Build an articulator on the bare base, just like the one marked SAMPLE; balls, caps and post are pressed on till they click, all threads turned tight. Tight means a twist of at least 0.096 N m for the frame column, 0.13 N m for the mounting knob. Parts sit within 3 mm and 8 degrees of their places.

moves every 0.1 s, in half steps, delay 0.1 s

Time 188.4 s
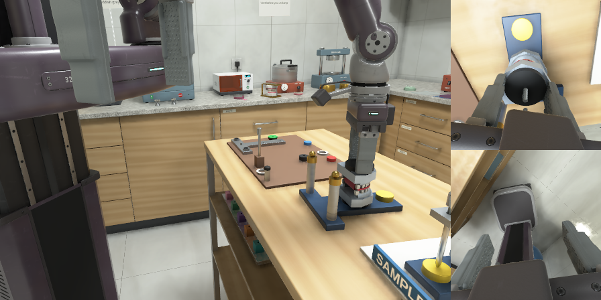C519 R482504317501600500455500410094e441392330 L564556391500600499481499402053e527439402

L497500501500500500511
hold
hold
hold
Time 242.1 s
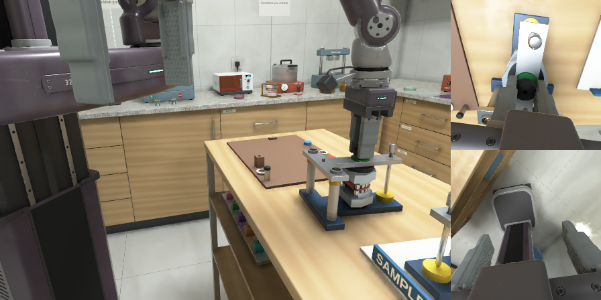C519 R482505317501600500455500410094e441392330 L564549391500600500483500401025e525435403

L497504501500606500500
L497504501500604500500
L497504501500604500500
L497504501500604500500
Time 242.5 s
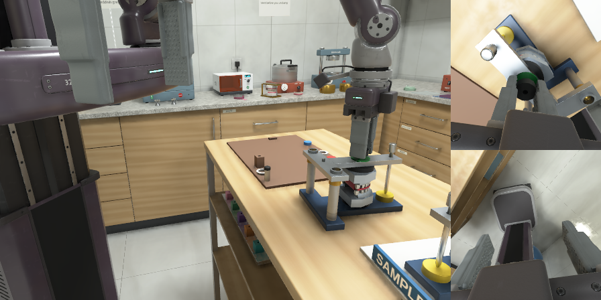C519 R482504317501600500455500410094e440392331 L564549391500600500417500444025e525435403

L497504501500604500500
L497504501500606500500
L497504501500606500500
L497504501500606500500
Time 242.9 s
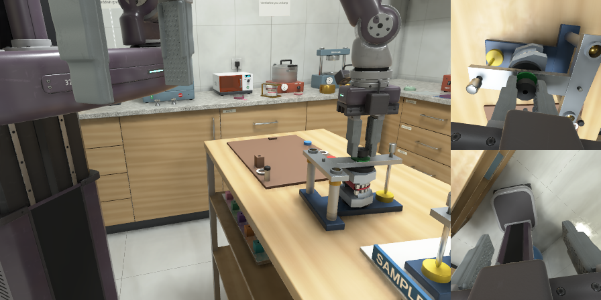C519 R481504317501600500455500410094e440392331 L564549391500600500401499510025e525435403

L497504501500606500500
L499504502500606500500
L499502502500602500500
L499500502500582500500
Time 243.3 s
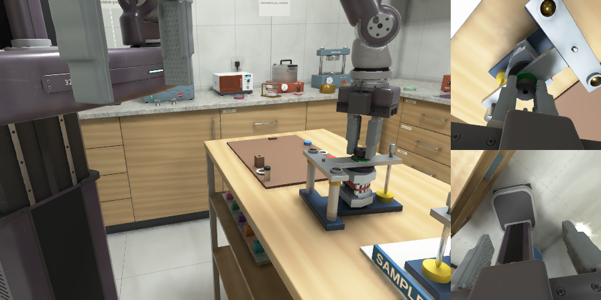C519 R481504317501600500455500410094e441392330 L564549391499600500446499584025e525435403

L499498502500560500500
L497498501498534499500
hold
hold
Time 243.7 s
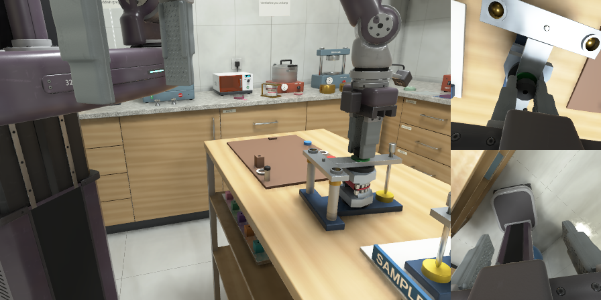C519 R482504317501600500455500410094e440392331 L564549391500600500480500598025e525435403

hold
L498498499500478500511
L498498499500452500500
L497498501500426500500
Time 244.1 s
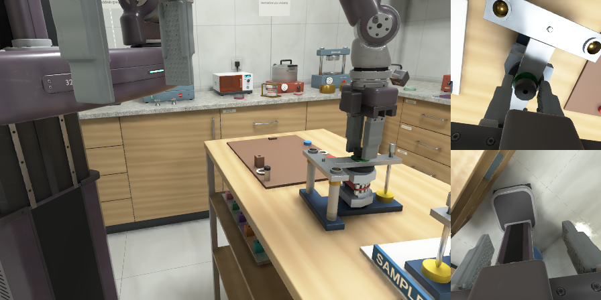C519 R482504317501600500455500410094e440392331 L564549391500600500464500593036e525435403

L497498501500406500500
L497498501500398500500
L498498499500394500500
L498500499500394500500
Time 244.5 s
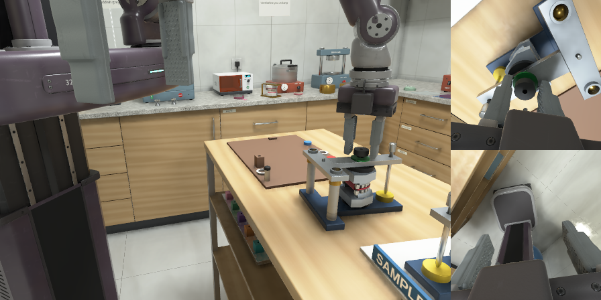C519 R482504317501600500455500410094e440392331 L564549391500600500410500543036e524435403

L497500501498396499500
L499498502498396499500
L499496502499396502500
L498498499499394502500
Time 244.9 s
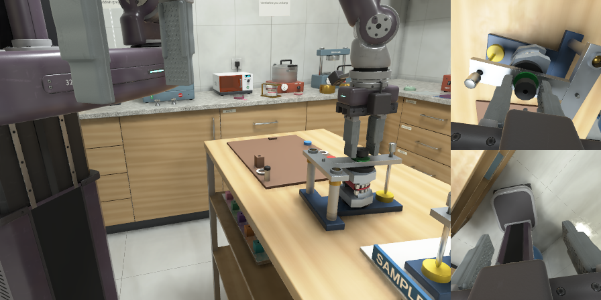C519 R482504317501600500455500410094e440392331 L564549391500600500406500465036e525435403

L498498499500396500500
L498498499500396500500
L497498501498396499500
L497498501498394499500
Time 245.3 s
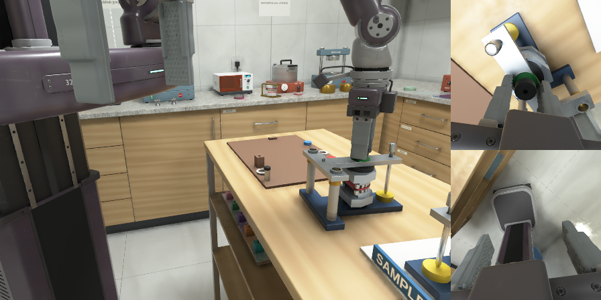C519 R482504317501600500455500410094e440392331 L564549391500600500459500409036e525435403

L497498501500396500500
L498498499499396502500
L498498499498396499500
L497498501498394499500
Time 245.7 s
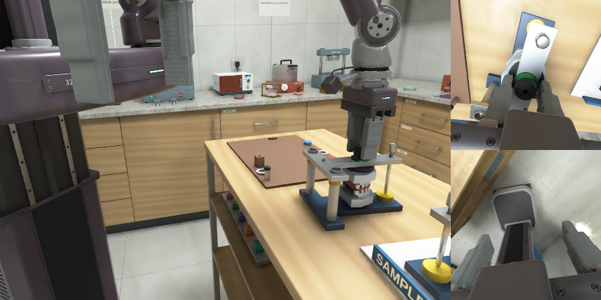C519 R482504317501600500455500410094e440392331 L564549391500600500537500407036e525435403

L497498501500396500500
L497498501500396500500
L498500499498396499500
L498500499498394499500
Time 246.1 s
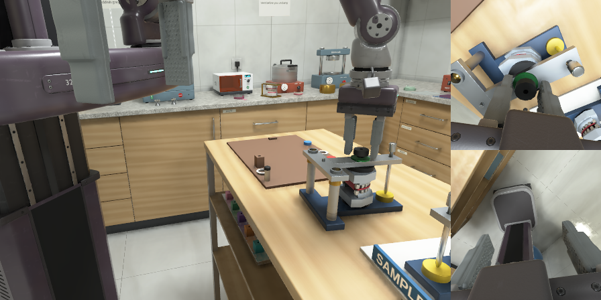C519 R482504317501600500455500410094e440392331 L564549391500600500592500462036e525435403

L497498501499396502500
L497496501499396502500
L498498499500400500500
L498498499501418498500
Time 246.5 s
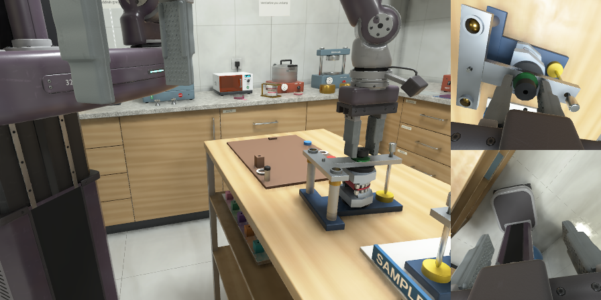C519 R482504317501600500455500410094e440392331 L564549391499600500592501538036e525435403

L498498499501444498464
L497498501500490500500
L497498501500536500500
L497500501500572500500
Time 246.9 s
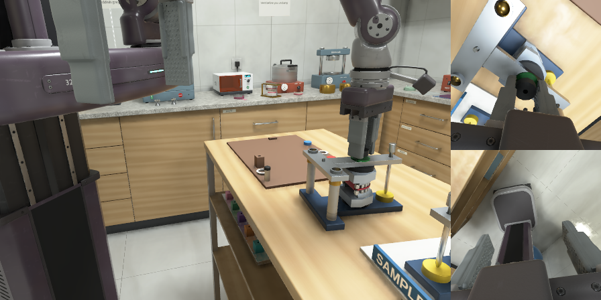C519 R482504317501600500455500410094e440392331 L564549391500600500588500548027e525435403

L497502501500596500500
L497504501500604500500
L497504501500604500500
L498504499500604500500
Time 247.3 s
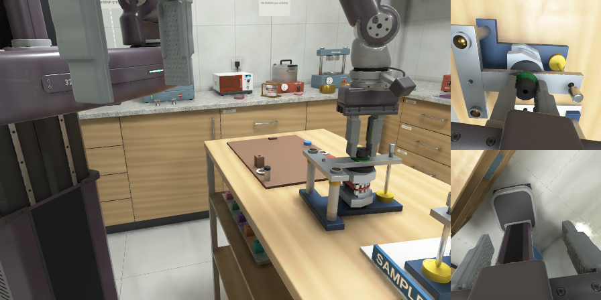C519 R481504317501600500455500410094e440392331 L564549391500600500597500475027e525435403

L500504500500606500500
L499504502500604500500
L497504501501604498500
L498504499501604498500
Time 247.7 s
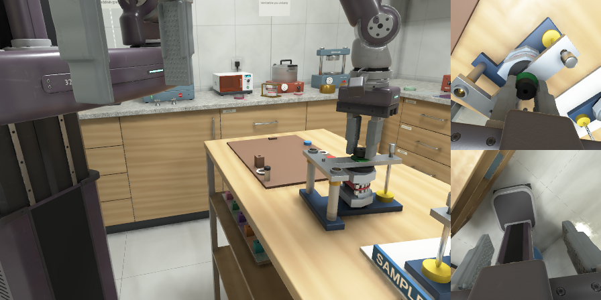C519 R482505317501600500455500410094e441392330 L563549391500600500550500413027e525435403

L500504500500606500500
L499504502500606500500
L497504501501604498500
L498504499501604498500
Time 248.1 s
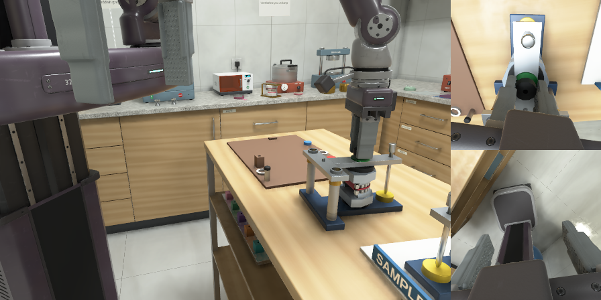C519 R482504317501600500455500410094e441392330 L564549391500600500482500402027e525435403

L500504500500604500500
L500504500500606500500
L498504499501606498500
L498504499501606498500
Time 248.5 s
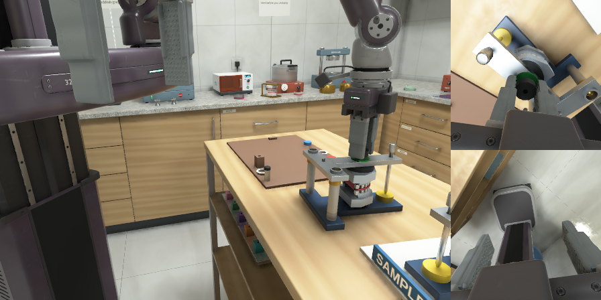C519 R482504317501600500455500410094e441392331 L564549391500600500412500452027e525435403

L498504499500604500500
L497504501500606500500
L497504501498606499500
L497504501500606500500
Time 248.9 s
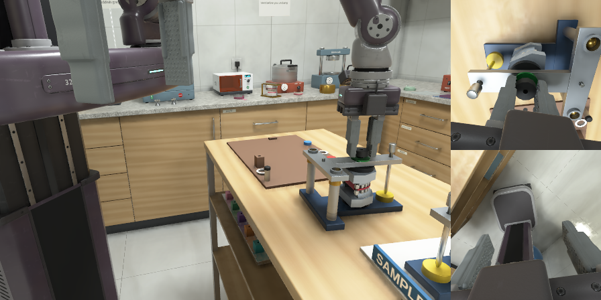C519 R482504317501600500455500410094e441392331 L564549391500600500404500530027e525435403

L498504499501604498500
L498504499501604498500
L497502501500602500500
L497500501500584500500
